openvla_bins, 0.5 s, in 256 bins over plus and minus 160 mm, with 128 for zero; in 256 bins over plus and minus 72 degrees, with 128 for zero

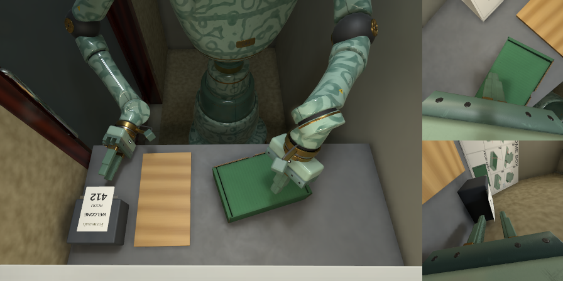R -286 91 709, -26 87 -41, -2 -43 -90, 32. L 155 110 611, -18 73 66, -55 -63 55, 0. Base. Camera 1597, -2 -44 -90

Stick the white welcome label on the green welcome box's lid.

123 154 116 128 128 128 74 128 128 128 128 128 128 0 128 128 128
